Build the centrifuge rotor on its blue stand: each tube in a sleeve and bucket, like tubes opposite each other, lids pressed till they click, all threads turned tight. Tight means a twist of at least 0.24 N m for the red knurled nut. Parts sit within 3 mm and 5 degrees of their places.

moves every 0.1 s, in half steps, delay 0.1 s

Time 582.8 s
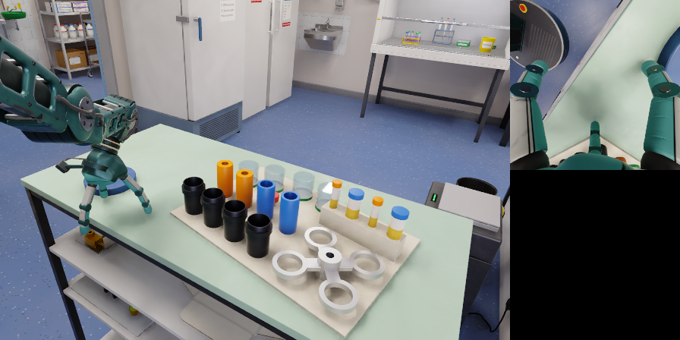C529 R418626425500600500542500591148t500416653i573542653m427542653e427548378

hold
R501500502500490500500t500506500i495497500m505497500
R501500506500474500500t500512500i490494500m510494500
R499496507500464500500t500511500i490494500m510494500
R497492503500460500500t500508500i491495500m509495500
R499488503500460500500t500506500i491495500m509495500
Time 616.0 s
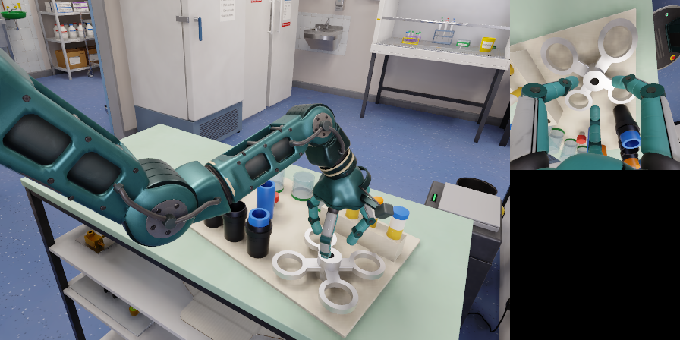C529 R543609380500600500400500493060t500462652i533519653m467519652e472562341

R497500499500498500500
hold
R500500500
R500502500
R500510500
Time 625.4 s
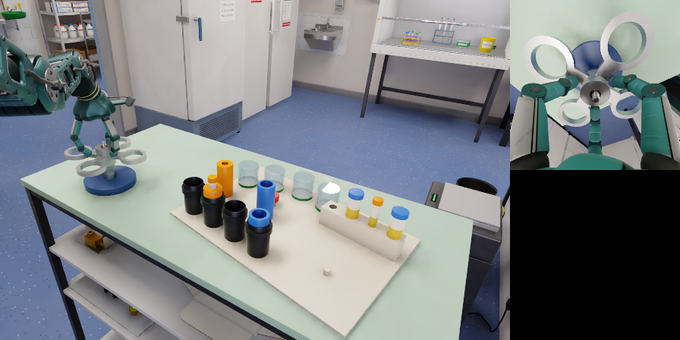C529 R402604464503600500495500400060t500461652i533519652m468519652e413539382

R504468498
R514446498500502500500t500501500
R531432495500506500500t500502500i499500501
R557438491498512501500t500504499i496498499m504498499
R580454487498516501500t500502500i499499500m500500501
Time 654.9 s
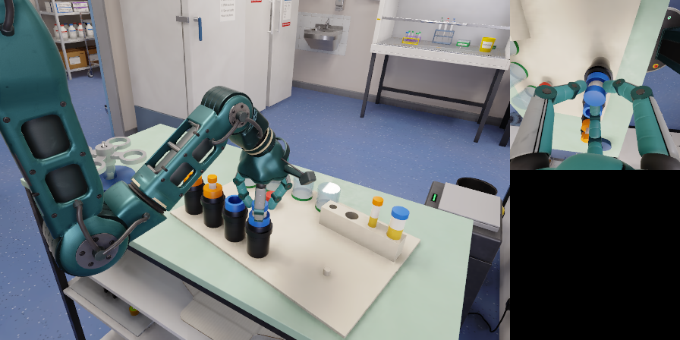C529 R508601395499599515410505458033t500475652i520511651m477513652e448577342

Ri512507501
Ri511506502
Ri509505502
Ri508504502
Ri507504503
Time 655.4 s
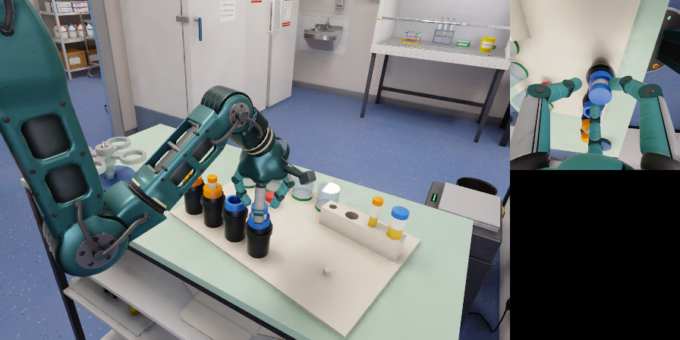C529 R508600395499599515410506458049t500468652i529517651m472516652e448577342

hold
R500500500i505503503
R500486500i504502503
R501464502i502501502
R504442503502502499500i496498499
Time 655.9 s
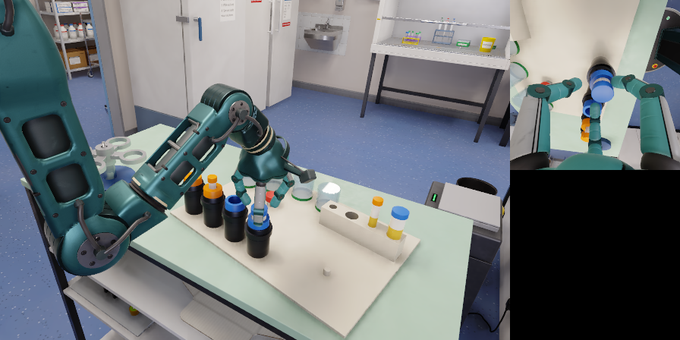C529 R508598395499599515410505458053t500468652i534520654m472516652e450576343

R513438500500506500500i494497498
R538452500500512500500
R565472502500520500500
R589492501498530501500
R606504502498534501500
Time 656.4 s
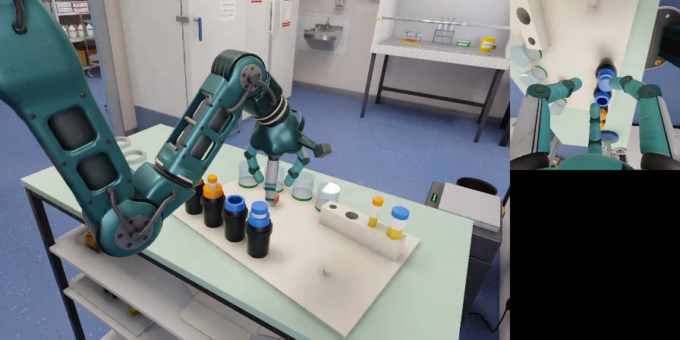C529 R518586395501599515405506469049t500468652i529517652m472516652e463573352

R610510503499536498500
R609510501498536496500
R607508502498536496500
R608508503499536498500
R610508503499536498500
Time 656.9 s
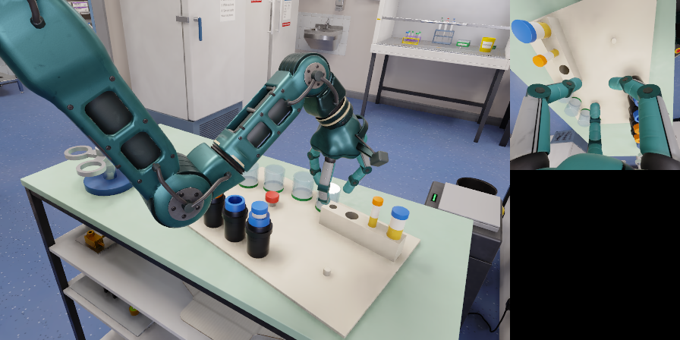C529 R548589396506599513400505502049t500468652i529517652m472516652e481565360

R609508501498536496500
R608510503498536496500
R597512502500534496500
R570516502500524496500
R540516501499514498500
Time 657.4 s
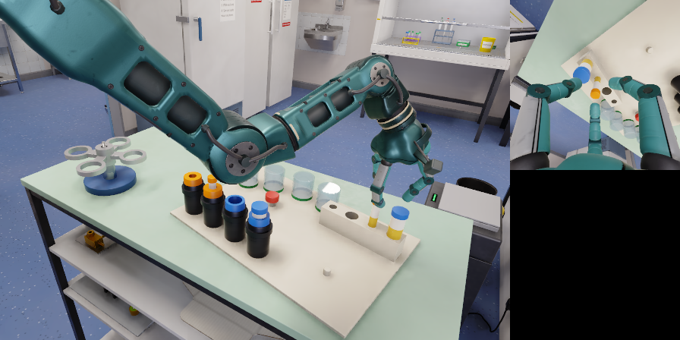C529 R576591396510599509406506534049t500468652i529517652m472516652e498550367

R516510501499506498500
hold
hold
hold
R500510500
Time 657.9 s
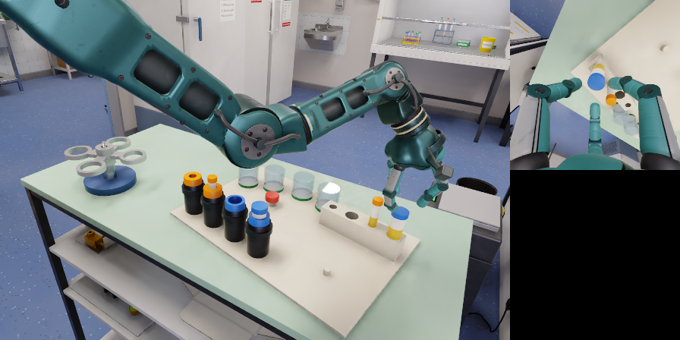C529 R580593396511599509408507537049t500468652i529517652m472516652e499548367

R503522501
R500534500
R500538500
R500534500
R500522500500498500500t500502500i498499500m502499500
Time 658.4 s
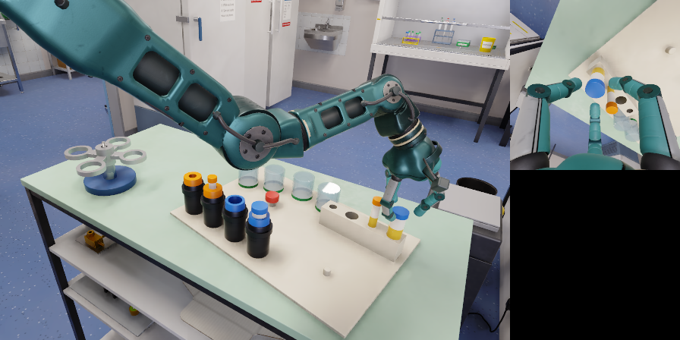C529 R580601396511599508407507537049t500468652i529517652m472516652e499549367

R500510500t500507500i493496500m507496500
R500502500502502499500t500511500i490494500m510494500
Rt500511500i490494500m510494500
Rt500502500i496498499m504498499
Rt500504498i493496496m508496496
